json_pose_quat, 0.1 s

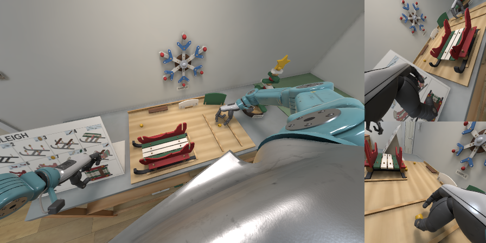R 339 -505 59, -19 39 -90, 90 43 0, 21, tips 15 22 125, 15 72 125, 7 44 74. L 398 157 166, 0 -1 -100, -70 71 0, 27, tips 16 -18 107, 16 -76 108, 6 -43 74. Base. Head -35 52. Camera 96 -43 653, 51 -35 -79, -57 -82 0
{"right": {"position": [0.339, -0.505, 0.059], "rotation": [0.188, -0.518, -0.826, -0.120], "gripper": 0.021, "thumb": [0.015, 0.022, 0.125], "index": [0.015, 0.072, 0.125], "middle": [0.007, 0.044, 0.074]}, "left": {"position": [0.398, 0.157, 0.166], "rotation": [0.003, 0.381, -0.925, 0.003], "gripper": 0.027, "thumb": [0.016, -0.018, 0.107], "index": [0.016, -0.076, 0.108], "middle": [0.006, -0.043, 0.074]}, "base": [0.000, 0.000, 0.000], "head": [-0.608, 0.907]}

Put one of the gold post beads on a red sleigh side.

{"right": {"position": [0.338, -0.505, 0.058], "rotation": [0.212, -0.569, -0.779, -0.155], "index": [0.015, 0.071, 0.125]}, "left": {"position": [0.399, 0.157, 0.166], "index": [0.016, -0.077, 0.108]}}
